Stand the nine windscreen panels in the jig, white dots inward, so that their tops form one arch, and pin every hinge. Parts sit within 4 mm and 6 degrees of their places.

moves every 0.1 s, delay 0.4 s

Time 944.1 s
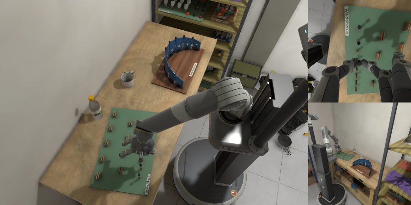C557 R481801367491600501401491514006t500484675i530602674m500513677r470599675e561666365

R511488550500500499500e506488524
R511490550e506490522
R511490550e506491523
R511490551
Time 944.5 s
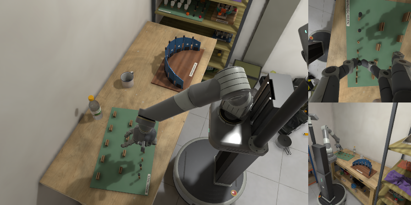C557 R484794383491600501401490514006t500484675i530603674m500513677r470596676e564660375

R511491551
R511491551
R511491551
R511491551
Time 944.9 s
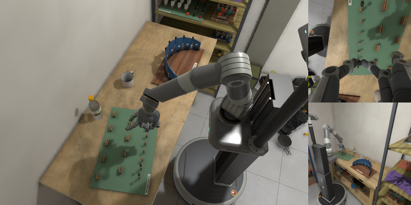C557 R490790405491600501401491514006t500484675i530603674m500513677r470595676e567655386

R511490550
R511490550e499499512
R511491550
R510491550
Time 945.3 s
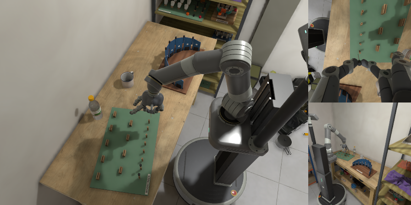C557 R495786428491600501401491514006t500484675i530603674m500513677r470595676e569653396

R511491551
R511491551
R511491551
R511490551
